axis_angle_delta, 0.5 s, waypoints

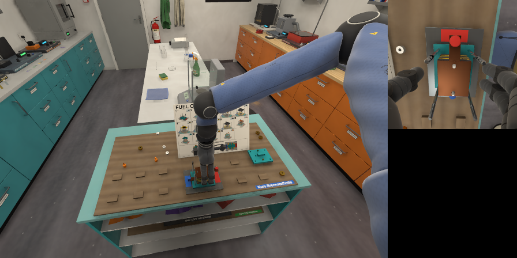R 574 -87 100, 0 -2 -100, -100 -6 0, 97, tips 0 -60 176, 15 60 178, -15 60 178. Base. Head -4 42. Camera 141 -10 755, 74 -4 -67, -6 -100 0

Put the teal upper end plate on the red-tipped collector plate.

position: 0.0 0.0 1.4; gripper: 10.2; thumb: 0.0 -0.3 0.0; index: 0.0 0.2 0.0; middle: 0.0 0.2 0.0
base: 0.0 0.0 0.0
head: -0.1 0.0
